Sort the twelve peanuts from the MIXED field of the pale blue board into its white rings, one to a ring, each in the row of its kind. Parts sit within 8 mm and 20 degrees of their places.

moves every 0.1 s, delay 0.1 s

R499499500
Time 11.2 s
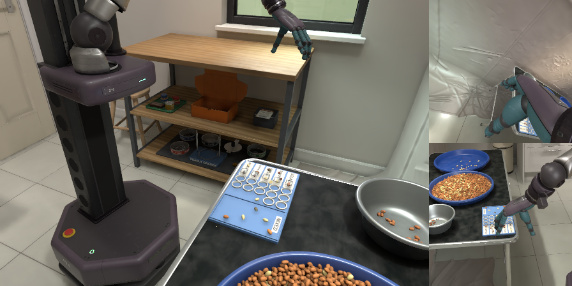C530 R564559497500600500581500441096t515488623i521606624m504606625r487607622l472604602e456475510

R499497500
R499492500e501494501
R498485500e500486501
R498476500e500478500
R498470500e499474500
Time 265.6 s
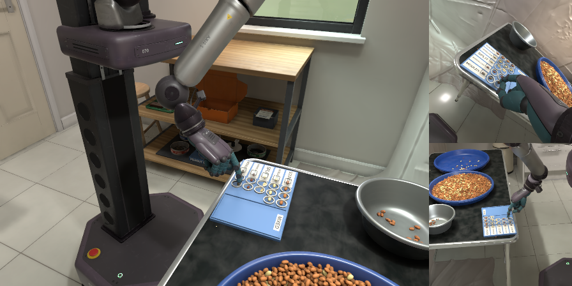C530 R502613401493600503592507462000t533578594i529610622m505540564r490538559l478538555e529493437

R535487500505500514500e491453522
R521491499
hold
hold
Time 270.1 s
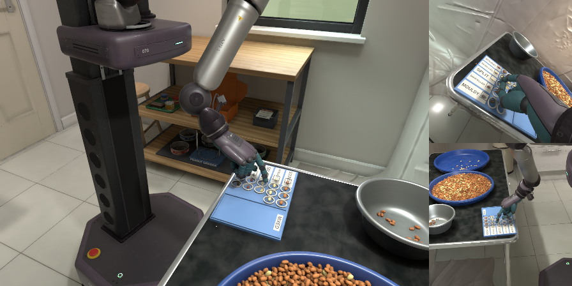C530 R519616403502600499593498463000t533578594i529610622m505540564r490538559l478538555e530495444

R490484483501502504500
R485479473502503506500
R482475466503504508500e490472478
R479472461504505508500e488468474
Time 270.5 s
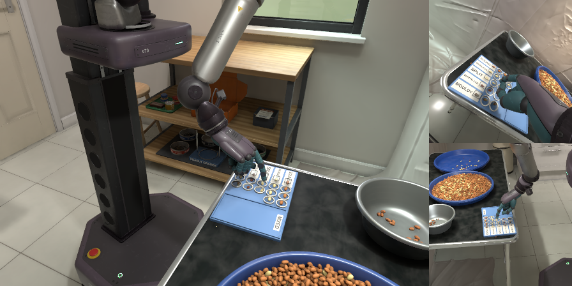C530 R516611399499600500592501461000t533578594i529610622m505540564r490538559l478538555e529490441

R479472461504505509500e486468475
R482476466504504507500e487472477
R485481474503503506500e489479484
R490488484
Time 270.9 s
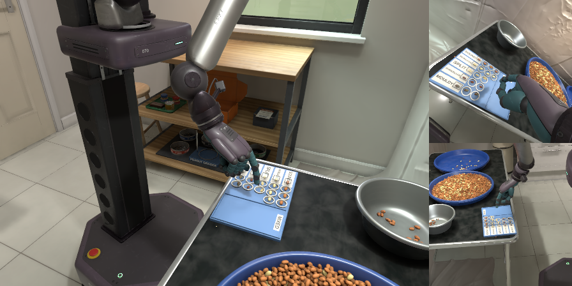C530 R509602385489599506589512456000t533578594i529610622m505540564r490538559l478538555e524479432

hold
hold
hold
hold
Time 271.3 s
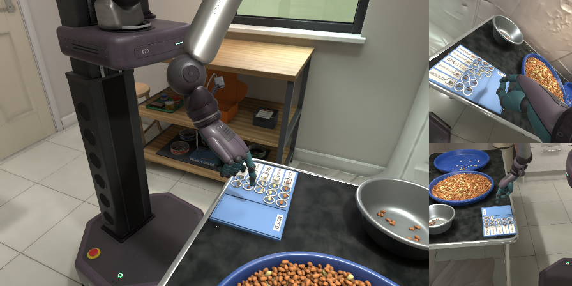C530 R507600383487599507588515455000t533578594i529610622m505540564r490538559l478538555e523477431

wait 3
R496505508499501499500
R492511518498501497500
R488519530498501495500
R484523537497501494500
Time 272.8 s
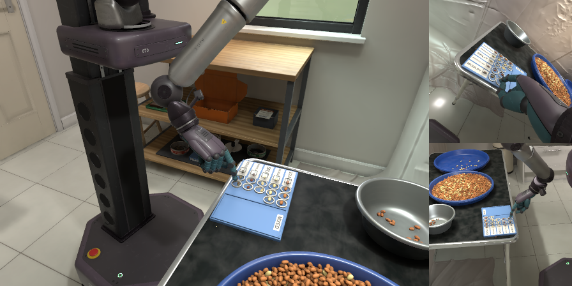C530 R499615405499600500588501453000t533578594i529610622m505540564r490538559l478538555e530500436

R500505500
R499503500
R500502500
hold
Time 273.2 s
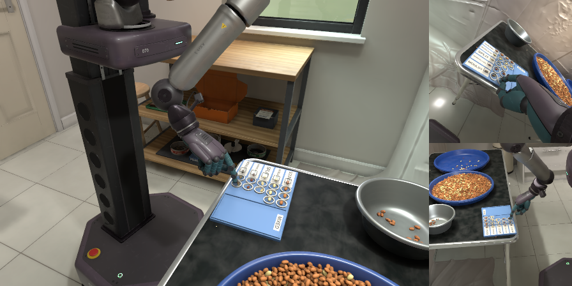C530 R499617405499600500588501453000t533578594i529610622m505540564r490538559l478538555e530502436

hold
R500500499
hold
hold
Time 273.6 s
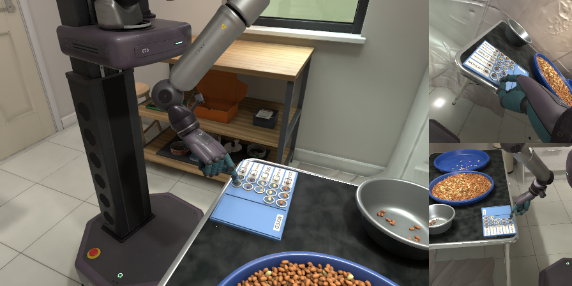C530 R500617405499600500588501453000t533578594i529610622m505540564r490538559l478538555e530502436

hold
hold
hold
hold
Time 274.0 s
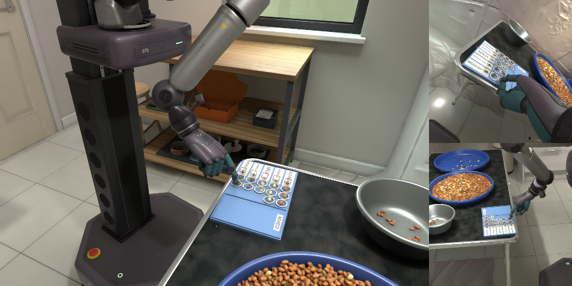C530 R500617405499600500588501453000t533578594i529610622m505540564r490538559l478538555e530502436

R498499500
R498497500
R498494501
R498491501
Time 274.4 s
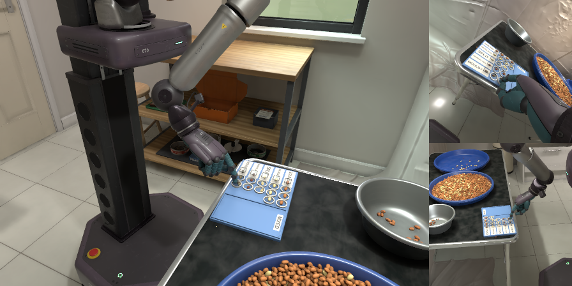C530 R500617405499600500588501453000t533578594i529610622m505540564r490538559l478538555e530502436

R499488499
R502486491501500501500e499484502
R506484482502500503500e497476500
R510480471502499504500
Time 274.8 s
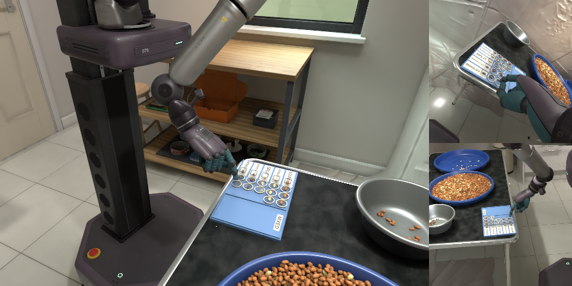C530 R500613403498600501588502453000t533578594i529610622m505540564r490538559l478538555e530497436

R513476463503499506500
R514473458503499507500
R515473457503499507500
R512476463502499506500
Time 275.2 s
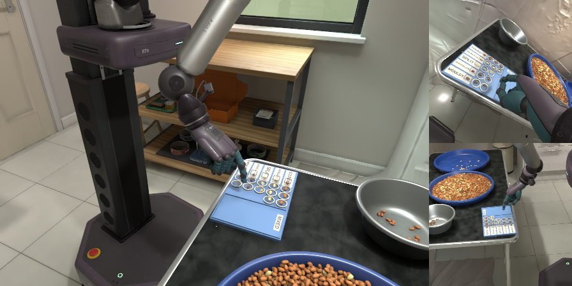C530 R505605390491599505588510454000t533578594i529610622m505540564r490538559l478538555e526483432

R509481471502500505500
R504488482501500503500e494486496
R502494491e498495500
hold
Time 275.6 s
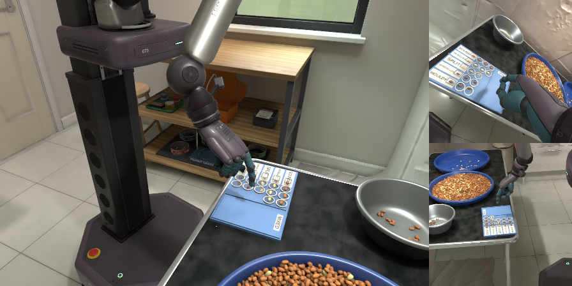C530 R507600383487599507588515455000t533578594i529610622m505540564r490538559l478538555e523477430

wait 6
R499500501
hold
hold
hold
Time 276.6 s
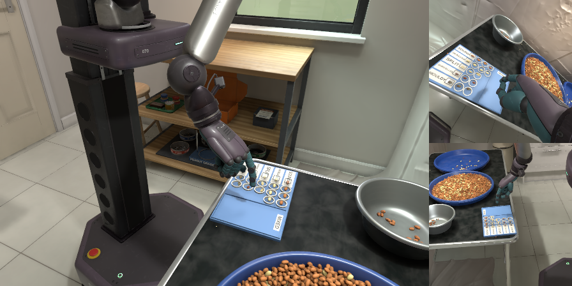C530 R507600383487599507588515455000t533578594i529610622m505540564r490538559l478538555e523477431

hold
Rt500493508i498499500m500499504r500500501
Rt497472524i496498501m500500523r500496511l501498504
Rt490436531i494497502m499526552r499509545l502497526
Rt487426521i494495503m499559554r496546561l498520549
Rt485438505i496497501m499557534r498570547l493560545
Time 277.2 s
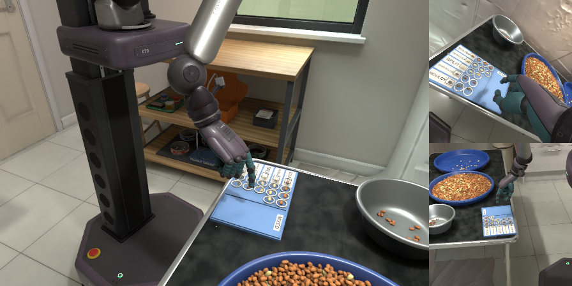C530 R507600383487599507588515455009t530551618i525608622m505541591r490533576l480534563e523477431

Ri498499501m500537509r499560517l492567520
Rt495485497m500519500r501526501l498542499
Rr500510498l500513495
Rl500507497
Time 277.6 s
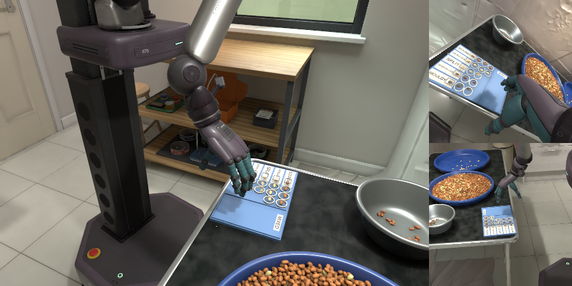C530 R507600383487599507588515455096t515489623i521606624m504603626r488603623l472599605e523477431

hold
hold
hold
hold
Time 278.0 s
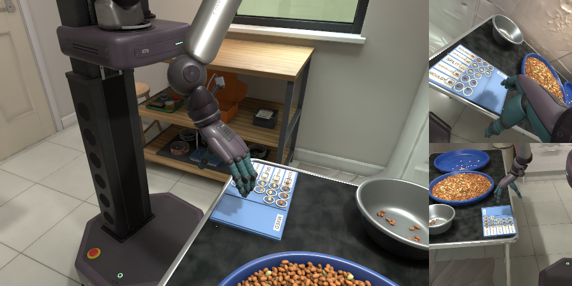C530 R507600383487599507588515455096t515488623i521606624m504607625r488607622l472604602e523477431

hold
hold
hold
hold
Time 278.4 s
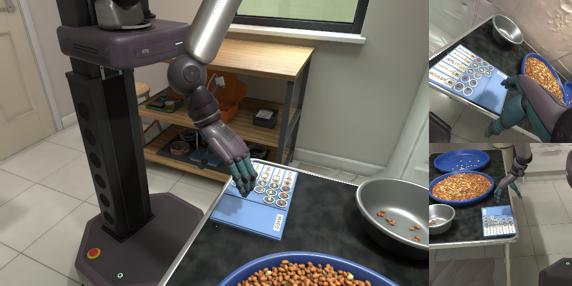C530 R507600383487599507588515455096t515488623i521606624m504607625r488607622l472604602e523477431

hold
hold
hold
hold
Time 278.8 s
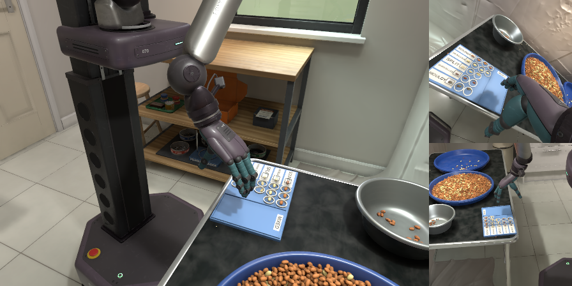C530 R507600383487599507588515455096t515488623i521606624m504607625r488607622l472604602e523477431

done
